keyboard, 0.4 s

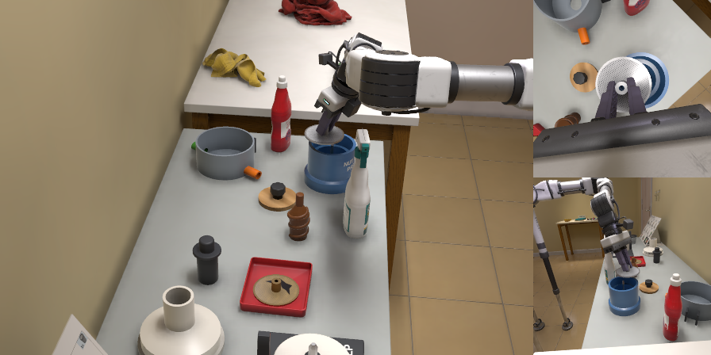R 141 834 1498, -28 93 25, 67 1 74, 17. Base. Camera 989, 1 54 84, 100 -1 0

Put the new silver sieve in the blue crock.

> d17 f13 w16 e1 x17
